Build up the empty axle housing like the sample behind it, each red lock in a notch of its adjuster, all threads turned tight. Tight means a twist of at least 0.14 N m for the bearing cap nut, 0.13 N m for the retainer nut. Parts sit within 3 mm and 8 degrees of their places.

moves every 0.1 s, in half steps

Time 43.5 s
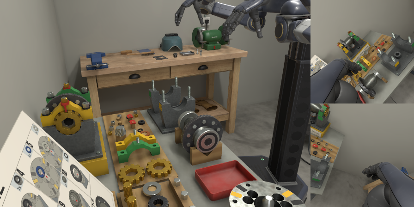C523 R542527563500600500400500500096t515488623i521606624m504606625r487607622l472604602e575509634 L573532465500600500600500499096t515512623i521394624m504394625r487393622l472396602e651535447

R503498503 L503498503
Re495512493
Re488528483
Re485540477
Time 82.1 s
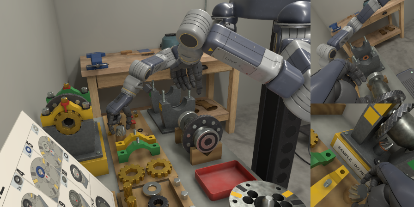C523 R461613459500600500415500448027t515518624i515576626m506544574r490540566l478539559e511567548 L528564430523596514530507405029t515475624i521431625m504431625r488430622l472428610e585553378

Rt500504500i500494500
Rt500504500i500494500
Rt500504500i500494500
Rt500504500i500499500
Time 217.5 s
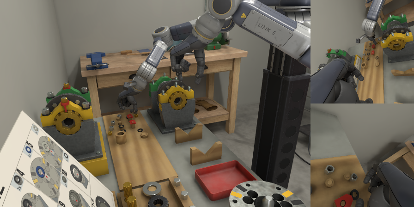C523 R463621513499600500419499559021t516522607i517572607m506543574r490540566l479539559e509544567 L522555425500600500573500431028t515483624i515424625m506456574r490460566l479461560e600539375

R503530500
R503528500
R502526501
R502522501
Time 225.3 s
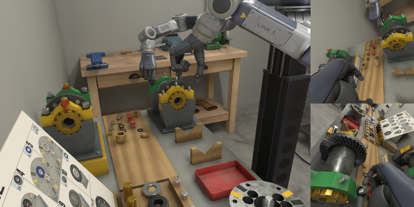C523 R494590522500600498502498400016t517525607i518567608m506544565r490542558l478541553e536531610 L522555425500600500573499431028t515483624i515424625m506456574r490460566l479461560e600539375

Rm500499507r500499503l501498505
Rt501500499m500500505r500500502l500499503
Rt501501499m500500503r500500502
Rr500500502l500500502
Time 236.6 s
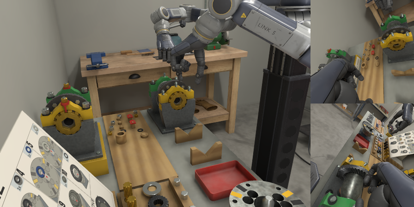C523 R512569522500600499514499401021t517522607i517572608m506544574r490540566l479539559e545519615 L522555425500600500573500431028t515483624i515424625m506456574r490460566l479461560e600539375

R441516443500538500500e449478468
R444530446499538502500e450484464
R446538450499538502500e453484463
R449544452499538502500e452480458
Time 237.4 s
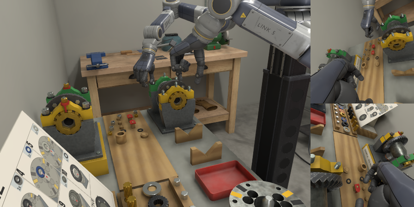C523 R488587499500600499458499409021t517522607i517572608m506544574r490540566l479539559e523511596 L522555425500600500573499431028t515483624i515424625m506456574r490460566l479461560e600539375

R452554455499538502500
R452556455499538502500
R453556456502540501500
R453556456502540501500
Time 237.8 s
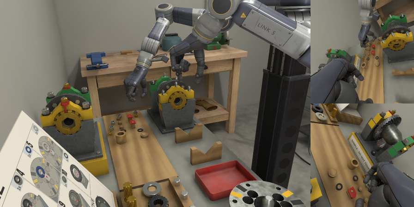C523 R477598489500600499433499426021t517522607i517572608m506544574r490540566l479539559e513517583 L522555425500600500573499431028t515483624i515424625m506456574r490460566l479461560e600539375

R452558458500538503500
R454558459500538503500
R454556459502538501500e479556422
R455554460502536501500e484548422
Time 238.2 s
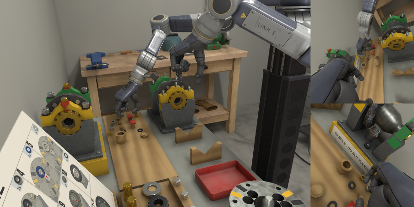C523 R466610479500600500415499447021t517522607i517572608m506544574r490540566l479539559e507530568 L522555425500600500573499431028t515483624i515424625m506456574r490460566l479461560e600539375

R464546468500530503500e491540433
R477534478500522503500
R489518491502512501500
hold
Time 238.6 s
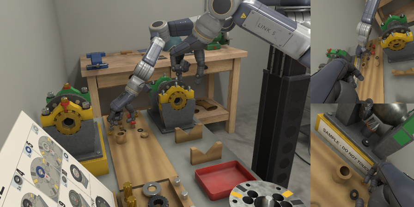C523 R461617475499600500409499460021t517522607i517572608m506544574r490540566l479539559e505536557 L522555425500600500573500431028t515483624i515424625m506456574r490460566l479461560e600539375

hold
hold
R502512501
R502526501498500499500
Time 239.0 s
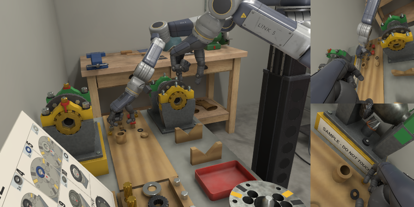C523 R461618475499600500409499460021t517522607i517572608m506544574r490540566l479539559e505537557 L522555425500600500573500431028t515483624i515424625m506456574r490460566l479461560e600539375

R503530503
R503530503499500502500
R503526503
R503522503
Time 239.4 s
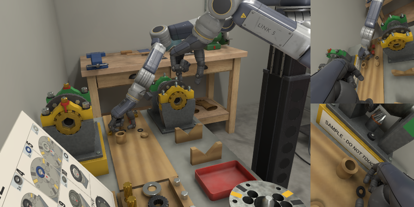C523 R461625475499600500409499460021t517522607i517572608m506544574r490540566l479539559e506541556 L522555425500600500573500431028t515483624i515424625m506456574r490460566l479461560e600539375

R502512501
hold
hold
Rt500504500i500496500
Rt500505500i500495500
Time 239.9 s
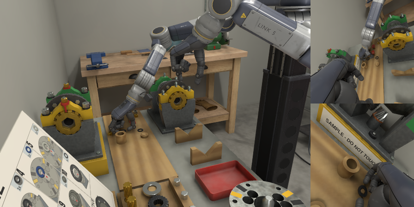C523 R461626475499600499409499460018t517524607i517570608m506544574r490540566l479539559e506543556 L522555425500600500573500431028t515483624i515424625m506456574r490460566l479461560e600539375

Ri500495500
Ri501495500
Ri501495500
Rt501502500i501495500
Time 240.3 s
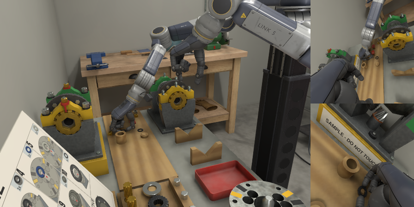C523 R461626475499600499409499460012t517527607i518564608m507544574r490540566l479539559e506543556 L522555425500600500573500431028t515483624i515424625m506456574r490460566l479461560e600539375

Rt500503500i500495500
Rt500500499i500499499
Rt500502499i500497498m500500499r500500499l500500499
Rt500503499i500496498m500500497r500500497l500500497
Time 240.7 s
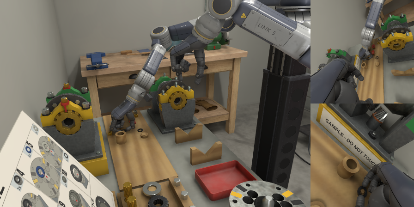C523 R461626475499600499409499460010t517528606i518563608m507544574r490540565l479539559e506543556 L522555425500600500573500431028t515483624i515424625m506456574r490460566l479461560e600539375

Ri501496498
Rm500500497r500500497l501501497
Rt500503498m500500497r500500497
Rm500500497l500501498
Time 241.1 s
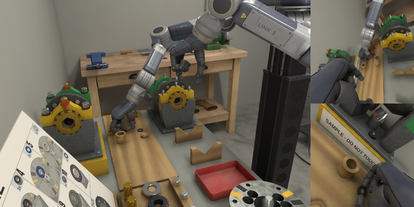C523 R461626475499600499409499460009t517529607i518562607m507544569r490540561l479540555e506543556 L522555425500600500573500431028t515483624i515424625m506456574r490460566l479461560e600539375

Rm500500497r500500497l500500498
R502498501
R502482501500496500500m500500497r500501498l500501498e496482502
R503464503500488500500
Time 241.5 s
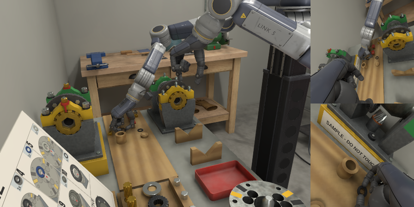C523 R461624475499600499409499458009t517529607i518563607m507544566r490540559l479541553e506541556 L522555425500600500573500431028t515483624i515424625m506456574r490460566l479461560e600539375

R511456506500478500500
R519458508500468500500m500501499r500502499
R525460508500464500500
R526460509500464500500e501460530
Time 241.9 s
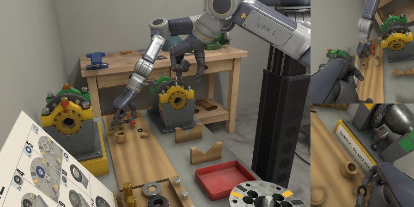C523 R465615476499600499420499440009t517529607i518563607m507545564r490542557l478541552e506534563 L522555425500600500573500431028t515483624i515424625m506456574r490460566l479461560e600539375

R526462509498462499500e503458528
R526464509498462499500
R526464509500464500500
R529464509500464500500
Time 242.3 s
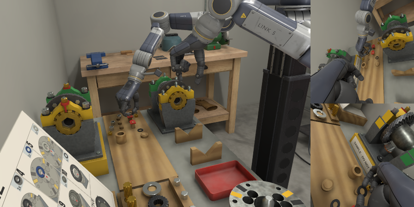C523 R471606477499600499443499418009t517529607i518563607m507545564r490543557l478541552e507526569 L522555425500600500573500431028t515483624i515424625m506456574r490460566l479461560e600539375

R529464509500462500500
R529464509500462500500
R531466510500462500500
R531468510500462500500
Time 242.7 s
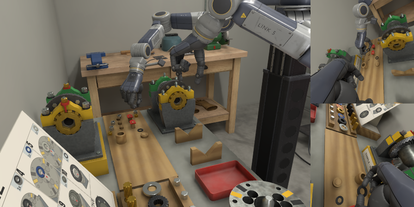C523 R477599479499600498468498405009t517529607i518563607m507545564r490543557l478541552e509526575 L522555425500600500573500431028t515483624i515424625m506456574r490460566l479461560e600539375

R531466510500462500500
R531466510501462498500e505512512
R531468510501462498500e502506504
R532468508500464500500
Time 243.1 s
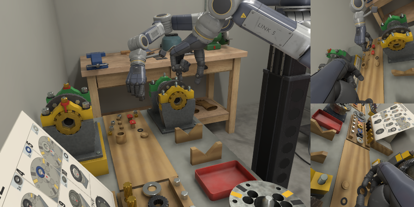C523 R483592481500600499496499400009t517529607i518563607m507545564r490543557l478541552e510528579 L522555425500600500573500431028t515483624i515424625m506456574r490460566l479461560e600539375

R534468510500464500500
R534470510500462500500
R532470511500462500500
R535472511500464500500e496498492
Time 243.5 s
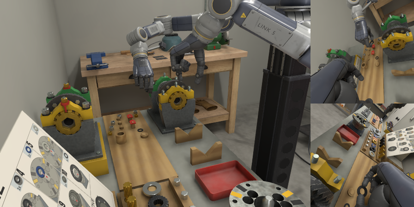C523 R491585483500600499524499403009t517529607i518563607m507545564r490543557l478541552e511530579 L522555425500600500573500431028t515483624i515424625m506456574r490460566l479461560e600539375

R535472511500464500500e496496492
R538474511501462498500e496498492
R539478512501462498500e495500488
R539484512500464500500e495496488
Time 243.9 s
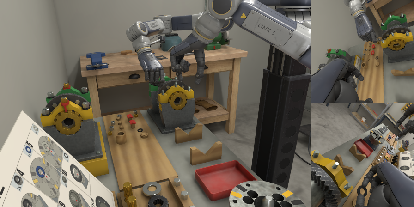C523 R499580485500600499551499414009t517529607i518563607m507545564r490543557l478541552e510529578 L522555425500600500573500431028t515483624i515424625m506456574r490460566l479461560e600539375

R538498511500464500500
R535512511500464500500
R523522506500468500500
R510526503501474498500
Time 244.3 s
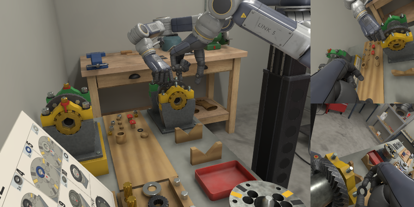C523 R505583486500600499571499429009t517529607i518563607m507545564r490543557l478541552e509531576 L522555425500600500573500431028t515483624i515424625m506456574r490460566l479461560e600539375

R503518503501486498500
R503506503
R503500503500500500500
hold
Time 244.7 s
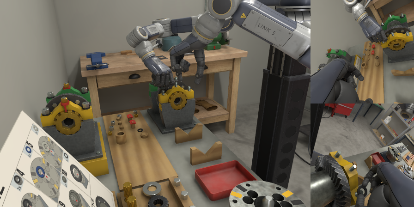C523 R505585486501600499574499432009t517529607i518563607m507545564r490543557l478541552e509533574 L522555425500600500573500431028t515483624i515424625m506456574r490460566l479461560e600539375

hold
R500502500
R498506499
R498512499
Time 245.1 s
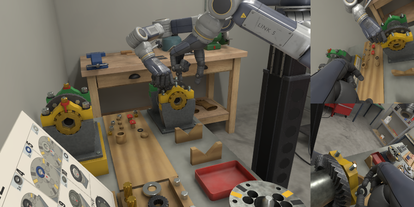C523 R504586486501600499574499432009t517529607i518563607m507545564r490543557l478541552e509533573 L522555425500600500573500431028t515483624i515424625m506456574r490460566l479461560e600539375

R500516500
R502516501e500504497
R503514503
R503508503
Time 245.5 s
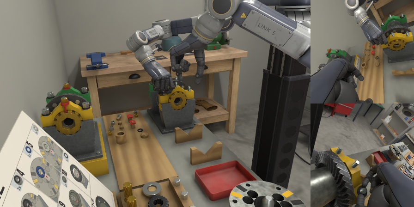C523 R504589486501600499574499432009t517529607i518563607m507545564r490543557l478541552e509535573 L522555425500600500573500431028t515483624i515424625m506456574r490460566l479461560e600539375

hold
hold
Rt499502499i500497500
Rt500501499i500499500
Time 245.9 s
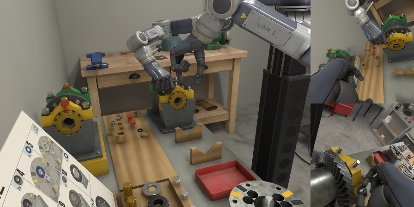C523 R504590486501600499574499432009t517530607i518563608m507545564r490543557l478541552e509535573 L522555425500600500573500431028t515483624i515424625m506456574r490460566l479461560e600539375

Rt500499500i500501500
Rt500497500i500502499
Rt500495501i500503499
Rt500495500i500506500m500499502r500499502l500499501
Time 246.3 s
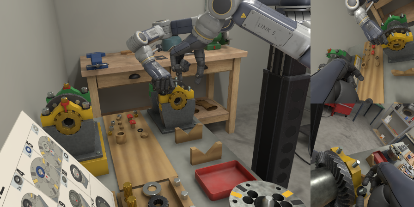C523 R504589486501600499573499432015t517526607i518566607m507545564r490543557l478541552e509535573 L522555425500600500573500431028t515483624i515424625m506456574r490460566l479461560e600539375

Ri499505500m500499505
Rm500499507r500497504l501497503
Ri499501500m500500506r500497504l501499505
Rm500500505
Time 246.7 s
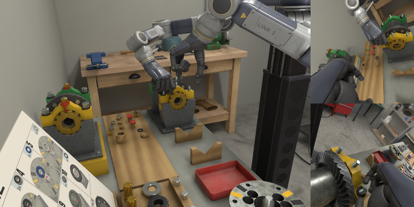C523 R504589486501600499573499432018t517523607i517570607m507543571r491539562l479539556e509535573 L522555425500600500573500431028t515483624i515424625m506456574r490460566l479461560e600539375

Rr500500502
Rr500500502l500500502
hold
R502496501t499498500i500502500r500501501 L500502503t500496500i500504500
R502480501r500501501l500500501 L492514516501496498500t500489500i500512500
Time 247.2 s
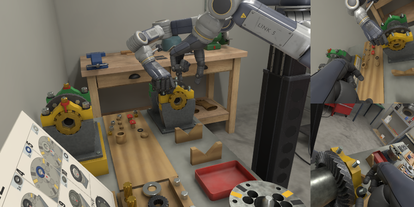C523 R504589486501600499573499432019t517523607i517570607m507543574r491539564l479539559e509535573 L522555425500600500573500431026t515482624i515425625m506456574r490460566l479461560e600539375

R499460504 L480532530501492496500t500492500i500509500
R491446514499506502500r499501501e501468514 L469550544501488493500t500492499i501508499m500500499r500500499l500500499
R481444529500512500500 L458562556502484491500t500499500i500503500m500501500r499500500l501500500
R464458550500516500500r500500501 L455566564504482493500t500498500m500500501l500500501e445512517
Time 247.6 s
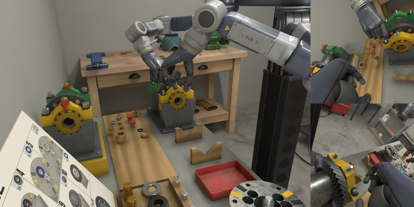C523 R502579489501600499570499429021t516521607i517572607m507543574r490540566l479539560e509529576 L515565434506600501578496438011t516472624i516435625m506457574r490460566l479461559e592542377

R447480570500520500500 L455568564504480493500i500502500m500500501l500500501
R439498580500520500500 L455570564505480491500t501487497i502514496m500500498r500500498l500500498
R438510581500520500500e522502542 L455570564505482491500t500499500i499500500m500500499r501500500l500500499
R438518578502520501500e520500535 L453570563504482493500t499502501i499496501
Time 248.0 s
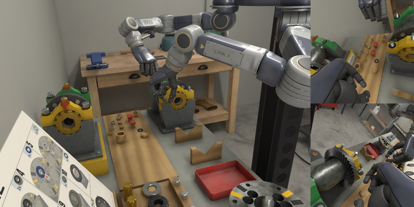C523 R491577503501600499561498420021t516521607i517572607m507543574r490540566l479539560e515529587 L507579446512599505585493448001t516466623i517443624m506457573r490460565l479461559e579546382

R439522577502520501500e518510528 L455570561504482493500m500500501r500500501l500500501
R442524576502520501500e515510523 L456572560505482491500
R443524575502518501500e513512516 L455572561506480492500
R444524571502518501500e508512509 L455570561505480494500
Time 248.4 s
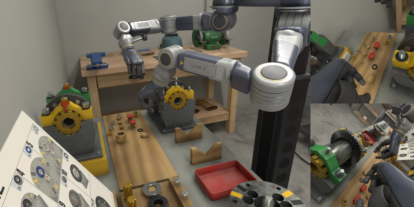C523 R476583522500600499546499411021t516521607i517572607m507543574r490540566l479539560e519531593 L495597462519598512591487462009t515471624i515437625m506457574r490460566l478461559e566552392

R450524563500516500500e506510505 L456568560505482494500
R464518550500512500500e500508500 L457568555508482494500
R476510532502508501500 L461560551507484495500
R491504514 L471546538505488497500
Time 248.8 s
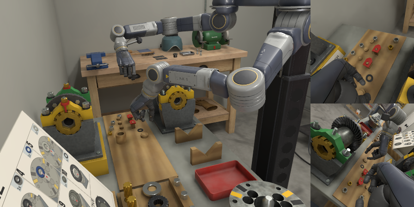C523 R467587534500600499537499407021t516521607i517572607m507543574r490540566l479539560e520533594 L485612475522596519595483473009t515471624i515437625m506457574r490460566l478461560e557558404

R500500503502502501500 L482530524504490498500
L494514511
L500502503
hold
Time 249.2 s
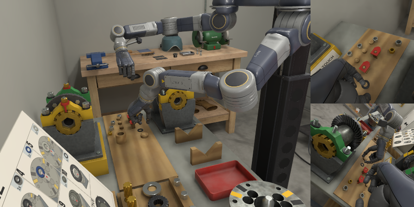C523 R466587534500600500536500407021t516521607i517572607m507543574r490540566l479539560e520533594 L483616479523595521596482477009t515471624i515437625m506457574r490460566l478461560e555560408

R503498497
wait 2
R503496497 L503498497
R504496495 L504498495
hold
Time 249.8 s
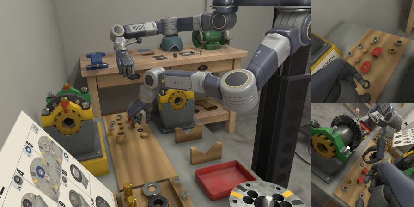C523 R466587534500600500536500407021t516521607i517572607m507543574r490540566l479539560e520533594 L483616478522595521596483477009t515471624i515437625m506457574r490460566l478461560e555560408

hold
hold
L503510500
L502524501
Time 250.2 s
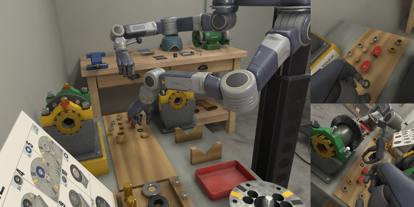C523 R466587534500600500536500407021t516521607i517572607m507543574r490540566l479539560e520533594 L483618478523595521596482477009t515471624i515437625m506457574r490460566l478461560e555560408

L502530501e498506509
L503528500
L504520498
L504512498
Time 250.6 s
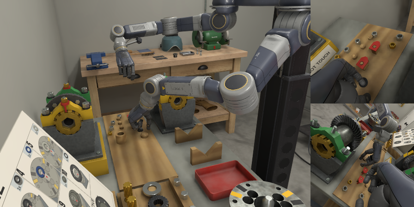C523 R466587534500600500536500407021t516521607i517572607m507543574r490540566l479539560e520533594 L483623478522595521596483477009t515471624i515437625m506457574r490460566l478461560e556562409

L501504498
hold
Li499498501
Li499497501
hold
L508502499i499496501
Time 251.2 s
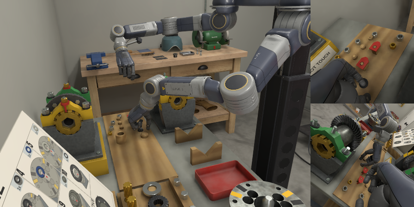C523 R466587534500600500536500407021t516521607i517572607m507543574r490540566l479539560e520533594 L482623478522595521596483477008t515471624i515438625m506457574r490460566l478461560e556562410

L513502503i499495501
L515504504
L516504506
L518504507
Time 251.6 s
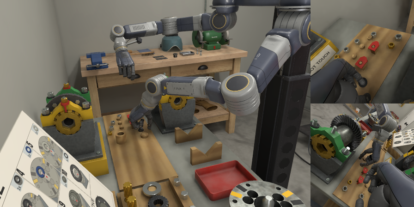C523 R466587533500600500536500407021t516521607i517572607m507543574r490540566l479539560e520533594 L484623479522595521596483477010t515471624i515435626m506457574r490460566l478461560e557563409

L518506507i500498500
L516506506
L516506506i500499499
L518506507i500500499
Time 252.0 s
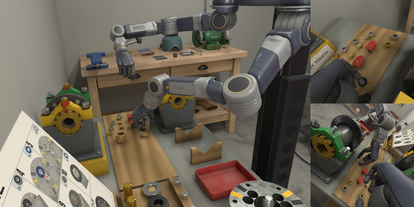C523 R466587534500600500536500407021t516521607i517572607m507543574r490540566l479539560e520533594 L486623480522595521596484477010t515471624i515434625m506457574r490460566l478461560e558563408

L515504507i500501500
hold
L509504502
hold
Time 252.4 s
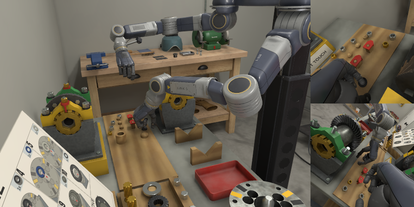C523 R466587534500600500536500407021t516521607i517572607m507543574r490540566l479539560e520533594 L487623481522595521596483477010t515471624i515435625m506457574r490460566l478461560e558564408

L507504501i500501501
hold
hold
L507496501
L507486501
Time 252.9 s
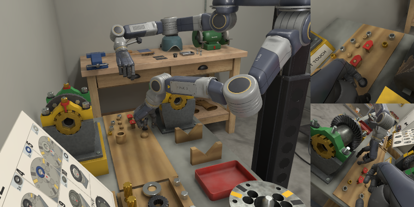C523 R466587534500600500536500407021t516521607i517572607m507543574r490540566l479539560e520533594 L488622481522595521596483477009t515471624i515435626m506457574r490460566l478461560e558564408

L503478500i500501499
L501480498i500500499
L504488498
hold
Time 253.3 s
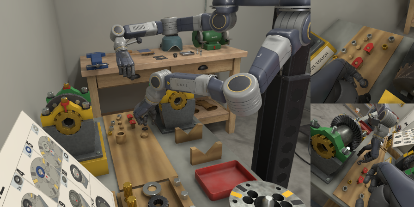C523 R466587534500600500536500407021t516521607i517572607m507543574r490540566l479539560e520533594 L488619481523595521596483477009t515471624i515436625m506457574r490460566l478461560e558562408

hold
hold
R510510482 L497480495t500509500i500491500e491484495
R516522462 L495460488t500512500i500488500
R523534441500498500500 L499446476497506503500
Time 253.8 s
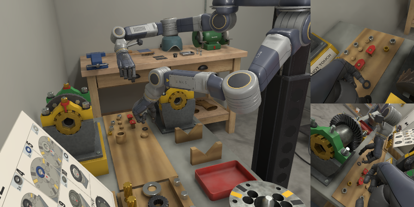C523 R468590530500600500536500407021t516521607i517572607m507543574r490540566l479539560e519534593 L487615480522595521596483477020t515478625i515428625m506457574r490460566l478461560e557560406

R527542426e485524472 L508438465496510505500
R531548419500498500500e484520469 L521432453495514506500
R532548417e482526462 L533430442494518508500
R531548419499498502500e482530459 L541428438494518508500
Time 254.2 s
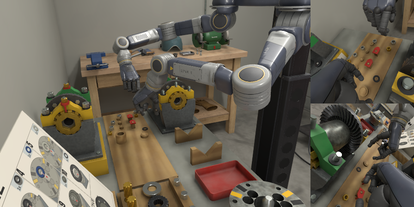C523 R473600513501600500538500407021t516521607i517572607m507543574r490540566l479539560e516540587 L490601470519597515594486468027t515483624i515424625m506457574r490460566l478461560e561554398

R531550419497498500500e481530453 L544430438494518508500
R531550419498498499500e484528450 L547432437494518508500
R530548421e485530446 L547432437494520508500
R529546425499498502500e487528447 L548434439496520507500
